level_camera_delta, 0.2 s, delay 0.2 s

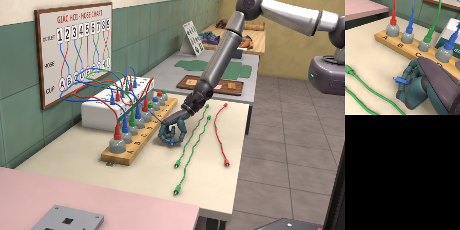R 31 562 1183, 2 89 -45, -100 1 -2, 1, tips 18 34 106, 19 57 107, 7 44 65, -10 41 57, -21 41 53. Base. Camera 566, 2 35 94, 100 -6 0

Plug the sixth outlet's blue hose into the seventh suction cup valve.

R501479501500500500499t501507496i501492497m500501498r499502498l500501498 B500500500
